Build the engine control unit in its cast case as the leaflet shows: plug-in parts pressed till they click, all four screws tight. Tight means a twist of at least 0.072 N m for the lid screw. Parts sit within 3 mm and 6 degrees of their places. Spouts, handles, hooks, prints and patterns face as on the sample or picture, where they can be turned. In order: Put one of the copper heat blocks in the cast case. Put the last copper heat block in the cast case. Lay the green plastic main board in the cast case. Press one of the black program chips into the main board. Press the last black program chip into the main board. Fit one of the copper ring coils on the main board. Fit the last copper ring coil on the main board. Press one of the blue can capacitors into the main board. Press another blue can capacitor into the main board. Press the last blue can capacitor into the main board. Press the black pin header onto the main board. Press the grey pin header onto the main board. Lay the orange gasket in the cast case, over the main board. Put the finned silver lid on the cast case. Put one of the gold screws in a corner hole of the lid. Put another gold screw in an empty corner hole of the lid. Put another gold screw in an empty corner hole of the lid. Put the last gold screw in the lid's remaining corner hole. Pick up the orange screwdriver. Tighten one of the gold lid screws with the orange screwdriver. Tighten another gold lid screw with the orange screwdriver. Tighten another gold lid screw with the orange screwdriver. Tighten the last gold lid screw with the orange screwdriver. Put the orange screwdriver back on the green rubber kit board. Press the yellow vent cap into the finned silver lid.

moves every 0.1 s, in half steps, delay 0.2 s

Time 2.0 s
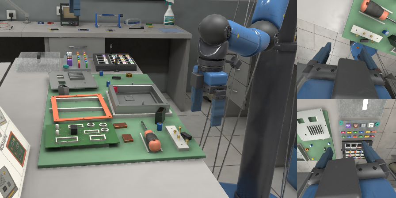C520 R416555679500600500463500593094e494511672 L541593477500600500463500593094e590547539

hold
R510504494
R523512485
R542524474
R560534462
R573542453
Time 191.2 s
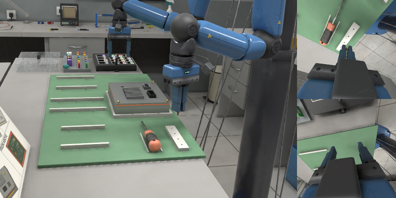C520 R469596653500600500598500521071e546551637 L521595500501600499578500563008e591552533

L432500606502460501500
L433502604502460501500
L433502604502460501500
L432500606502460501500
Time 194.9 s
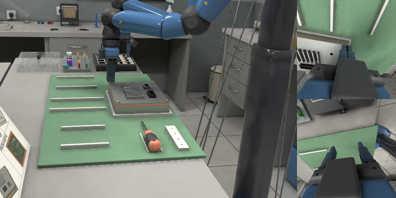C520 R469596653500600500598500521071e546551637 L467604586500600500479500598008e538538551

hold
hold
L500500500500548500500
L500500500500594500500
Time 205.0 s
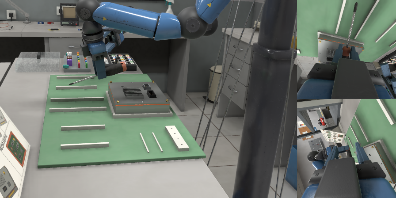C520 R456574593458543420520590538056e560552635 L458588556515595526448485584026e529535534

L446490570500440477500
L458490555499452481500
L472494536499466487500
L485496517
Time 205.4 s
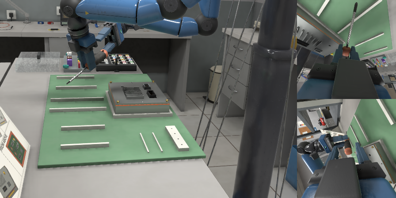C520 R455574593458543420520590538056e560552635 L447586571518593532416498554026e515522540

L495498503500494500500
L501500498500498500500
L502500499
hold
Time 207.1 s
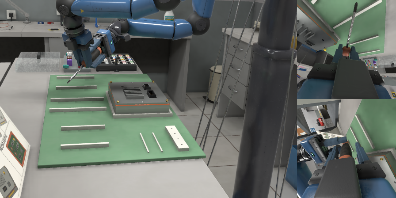C520 R447583577458544421521590539056e551552634 L445586574518592534412500547026e513519541

R502500501500500500460
R500498500500500500460
R500498500500500500460
hold
R502500501500500500460
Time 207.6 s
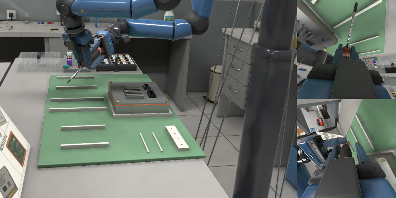C520 R447583577458544421521590539043e551552634 L445586574518592534412500547026e513519541

R502500501500500500469
hold
hold
hold
hold
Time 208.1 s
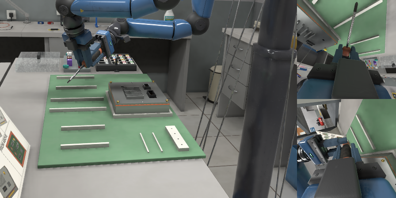C520 R447583577458544421520590539030e551552634 L446586574519592533412501547026e512518541

L498498499501500502524
hold
hold
L500498500
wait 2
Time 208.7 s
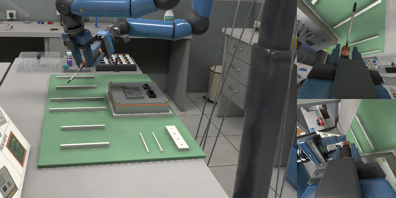C520 R447583577458544421521590539030e551552634 L445586574518592534412500547050e513519541

hold
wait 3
L499494498
L496482493
L494468490
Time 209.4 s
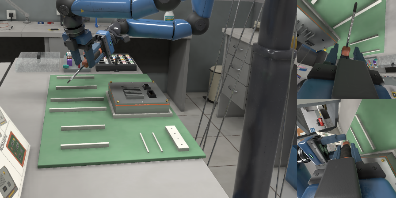C520 R447583577458544421521590539030e551552634 L445586573518592534412500547050e513519541

L493458486
L494458484
L493464486
L496476493
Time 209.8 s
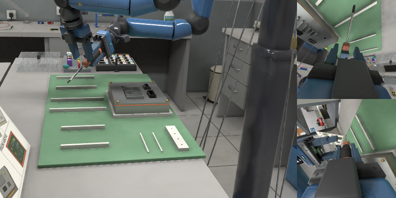C520 R447583577458544421521590539030e551552634 L444577570518592534412500547050e512519539

L499488498
hold
L500500500
hold
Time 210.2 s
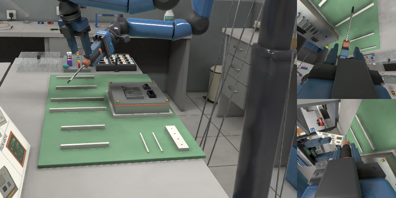C520 R447583577458544421521590539030e551552634 L443574570518592534412500547050e512518539

B496500500
B484500500
B468500500
B455500500
B449500500
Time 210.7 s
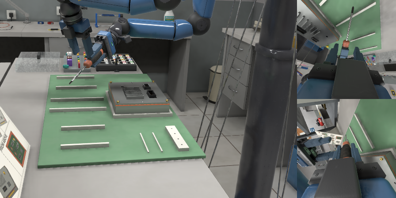C520 R452584578458545421521590539030e558552635 L447576570519592534412501547050e518518540

B450500500
B458500500
B473500500
B490500500
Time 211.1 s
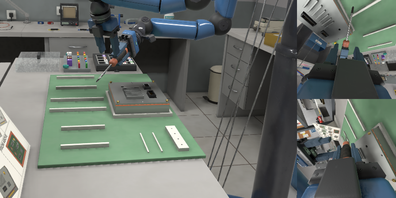C520 R477582583457543421520590539030e579552640 L473573576517593534412499547050e539518545

hold
hold
hold
hold
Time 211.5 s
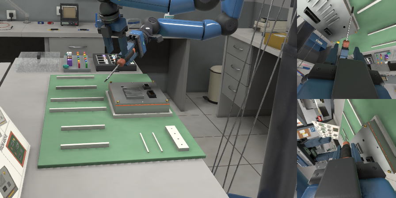C520 R475584583458544421521590539030e581552640 L471575576518592534412500547050e542518545

hold
hold
hold
hold
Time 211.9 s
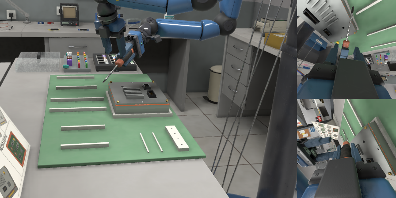C520 R478583583458544421520590539030e581552640 L474574576518592534412499547050e542518545

hold
R498496501511492511500 L510506486498500501500 B500500500
R503488505526482526500 L528506472
R505480505540470537500 L547510455495500503500
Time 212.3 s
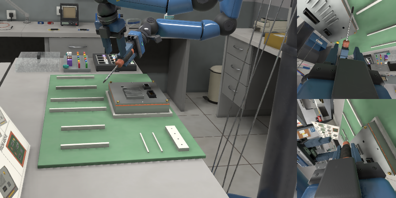C520 R477583583458545421517589542030e581552640 L473575575518593533412500547050e543520545

R505476505551460549500 L560516439490500506500
R498478506556450552500 L564524430488500505500
R495480505556446552500 L565524428491500504500
R493480504557442550500 L563524426491500504500
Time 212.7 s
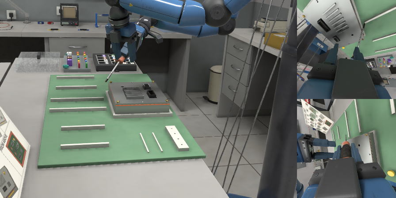C520 R478579585463559429472566569030e578552639 L486578563514595527412499547050e556533540

R495480503556438548500 L565524426488500505500
R497480503555434544500 L570524425488500505500
R497480503551432541500 L570524425488500505500
R496482501550428538500 L569522427489500503500
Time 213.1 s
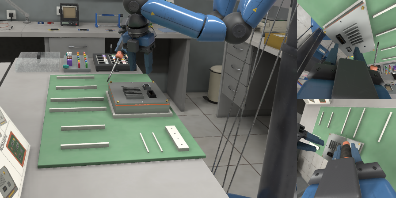C520 R476574586470576443419511557030e570550637 L502585544509598519412499547050e573543535

R494484500548424536500 L567522427489500503500
R494486498546422531500 L565524426488502505500
R494488498544420528500 L565524426488502505500
R492488498543418524500 L567522427490500506500
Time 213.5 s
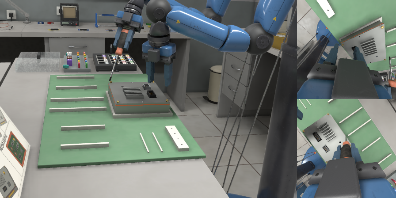C520 R475571586477587456403479509030e561547633 L515589530506599512412500547050e589549533

R492490498540416521500 L567522427490500506500
R492490498537414516500 L564522430489500503500
R495492497536412512500 L558520437489500503500
R493494496535410509500 L544514450491500504500
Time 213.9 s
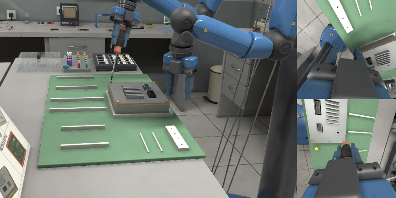C520 R473569585486595472424472442030e551543627 L530594514502600505412500548050e603552533

R491496495531410506500 L530510466
R491498495529412501500 L515506483498500501500
R493498496526416497500 L505502495
R494498498520432495500
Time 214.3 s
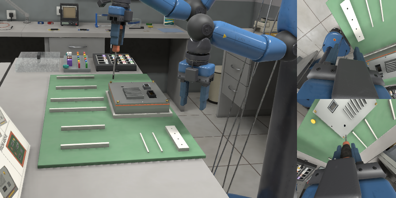C520 R471568584495599490480489403030e543537621 L537596506500600501412500548050e610552535

R496500499511452497500
R498500499505474497500
hold
hold
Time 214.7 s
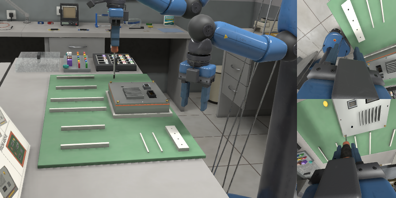C520 R470569584500600500518500402030e539533617 L537596506500600500412500547050e610552535

hold
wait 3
R495502503502500501500
R488506505
R486508505
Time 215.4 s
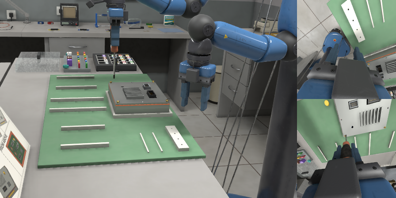C520 R470569584500600500518500402030e539533617 L537596506500600500412500547050e610552535

R486508505499500502500
hold
R498500501
R500502500
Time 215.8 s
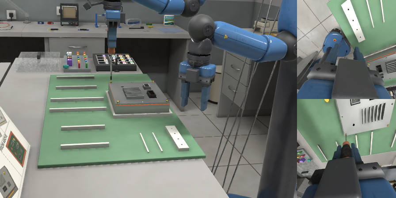C520 R467571585500600500518500402030e538532617 L537596506500600500412500547050e610552535

R502506499
R502508499
R500508500
R500508500
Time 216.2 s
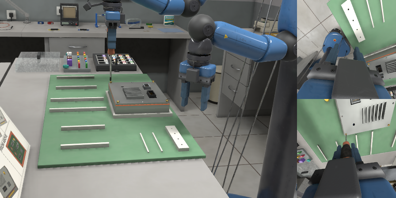C520 R467572585499600500518500402030e538532617 L537596506500600500412500547050e610552535

R500508500500508500500
R500508500499546502500
R498508501499586502500
R498508501500606500500
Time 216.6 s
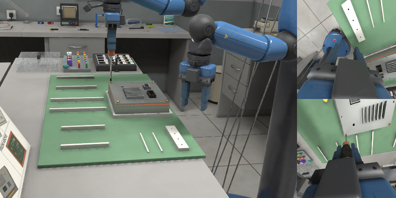C520 R467572585499600500494500400030e538532617 L537596506500600500412500547050e610552535

R498508501500610500500
R498508501500610500500
R499508502500610500500
R499508502499610502500
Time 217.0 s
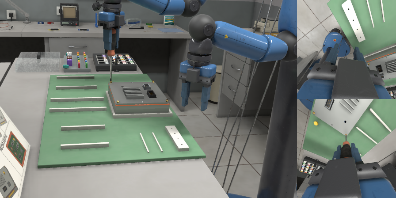C520 R467572585500600500430500428030e538532617 L537596506500600500412500547050e610552535

R499508502499610502500
R499508502500610500500
R499508502500610500500
R499508502500610500500
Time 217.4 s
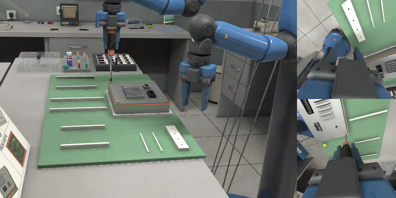C520 R467573585499600501401499513030e538532617 L537596506500600500412500547050e610552535

R501508502499610502500
R501508502499610502500
R501508502500610500500
R499508502498610499500
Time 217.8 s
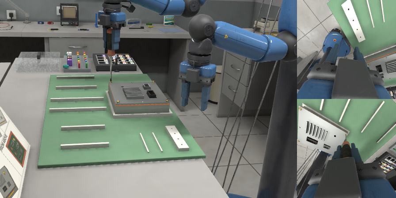C520 R467573586499600501435499576030e538533618 L537596506500600500412500547050e610552535

R502508501500610500500
R502508501499610502500
R502508501499610502500
R500508500500610500500
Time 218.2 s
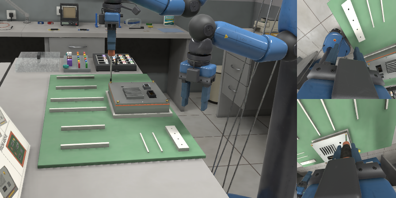C520 R467573586499600501511499599030e538533618 L537596506500600500412500547050e610552535

R501508498500610500500
R501508498499610502500
R500508500499610502500
R500508500498610501500
